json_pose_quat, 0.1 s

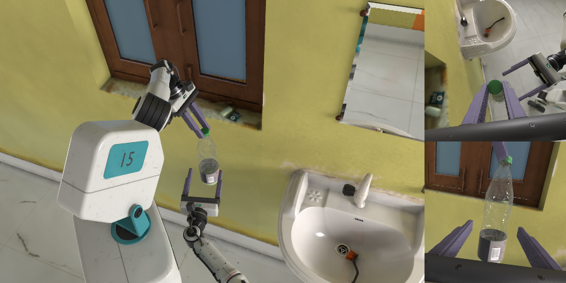R 359 296 1003, 50 87 0, 87 -50 0, 100. L 388 352 1166, 32 -38 -87, -77 -64 0, 31. Camera 132 -557 2195, 20 62 -76, 92 -38 -7
{"right": {"position": [0.359, 0.296, 1.003], "rotation": [0.353, -0.612, -0.355, -0.613], "gripper": 0.100}, "left": {"position": [0.388, 0.352, 1.166], "rotation": [0.109, 0.876, -0.409, 0.233], "gripper": 0.031}}

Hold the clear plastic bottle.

{"right": {"position": [0.378, 0.330, 1.003], "rotation": [0.353, -0.612, -0.355, -0.612]}, "left": {"position": [0.388, 0.353, 1.167], "rotation": [0.109, 0.875, -0.409, 0.234], "gripper": 0.026}}
